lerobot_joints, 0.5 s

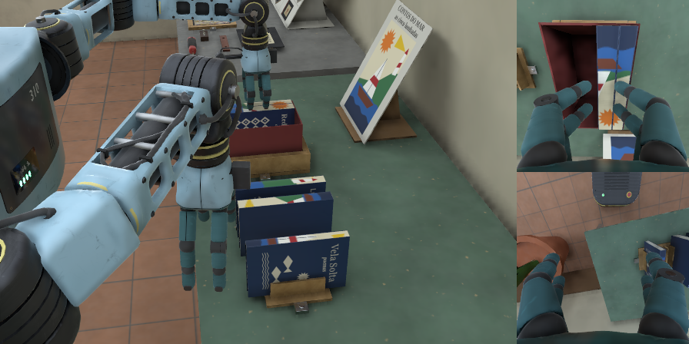R joints 103 44 -85 116 105 -98 -16, 392 -125 282, 0 0 -100, 0 100 0, 112, tips 19 -66 131, 19 66 131, -19 66 131, -19 -66 131. L joints 95 89 -98 86 -89 86 99, 405 554 158, 1 -1 -100, -20 98 -1, 29, tips 19 23 130, 19 -23 130, -19 -23 130, -19 23 131. Torso joints 771. Base. Camera 496 -691 764, -6 84 -55, 100 6 -2
{"right_j1.pos": 103.4, "right_j2.pos": 43.9, "right_j3.pos": -85.1, "right_j4.pos": 116.1, "right_j5.pos": 105.1, "right_j6.pos": -98.3, "right_j7.pos": -16.2, "right_grip.pos": 100, "right_thumb_x.pos": 18.6, "right_thumb_y.pos": -65.8, "right_thumb_z.pos": 131.2, "right_index_x.pos": 18.6, "right_index_y.pos": 65.7, "right_index_z.pos": 131.2, "right_middle_x.pos": -18.6, "right_middle_y.pos": 65.7, "right_middle_z.pos": 131.2, "right_ring_x.pos": -18.6, "right_ring_y.pos": -65.7, "right_ring_z.pos": 131.2, "left_j1.pos": 94.7, "left_j2.pos": 89.4, "left_j3.pos": -98.3, "left_j4.pos": 86.3, "left_j5.pos": -89.3, "left_j6.pos": 86.0, "left_j7.pos": 98.5, "left_grip.pos": 26, "left_thumb_x.pos": 18.6, "left_thumb_y.pos": 22.8, "left_thumb_z.pos": 130.3, "left_index_x.pos": 18.6, "left_index_y.pos": -22.8, "left_index_z.pos": 130.3, "left_middle_x.pos": -18.6, "left_middle_y.pos": -22.9, "left_middle_z.pos": 130.4, "left_ring_x.pos": -18.6, "left_ring_y.pos": 22.6, "left_ring_z.pos": 130.5, "t1.pos": 770.6, "forward.pos": 0.0, "left.pos": 0.0, "turn_left.pos": 0.0}

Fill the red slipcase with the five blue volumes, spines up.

{"right_j1.pos": 103.4, "right_j2.pos": 43.9, "right_j3.pos": -85.1, "right_j4.pos": 116.2, "right_j5.pos": 105.1, "right_j6.pos": -98.3, "right_j7.pos": -16.2, "right_grip.pos": 100, "right_thumb_x.pos": 18.6, "right_thumb_y.pos": -65.8, "right_thumb_z.pos": 131.2, "right_index_x.pos": 18.6, "right_index_y.pos": 65.7, "right_index_z.pos": 131.2, "right_middle_x.pos": -18.6, "right_middle_y.pos": 65.7, "right_middle_z.pos": 131.2, "right_ring_x.pos": -18.6, "right_ring_y.pos": -65.7, "right_ring_z.pos": 131.2, "left_j1.pos": 94.3, "left_j2.pos": 84.0, "left_j3.pos": -94.4, "left_j4.pos": 100.7, "left_j5.pos": -89.2, "left_j6.pos": 89.2, "left_j7.pos": 118.4, "left_grip.pos": 29, "left_thumb_x.pos": 18.6, "left_thumb_y.pos": 24.2, "left_thumb_z.pos": 131.0, "left_index_x.pos": 18.6, "left_index_y.pos": -24.0, "left_index_z.pos": 131.3, "left_middle_x.pos": -18.6, "left_middle_y.pos": -24.0, "left_middle_z.pos": 131.4, "left_ring_x.pos": -18.6, "left_ring_y.pos": 24.5, "left_ring_z.pos": 131.2, "t1.pos": 770.6, "forward.pos": 0.1, "left.pos": -0.1, "turn_left.pos": 0.0}
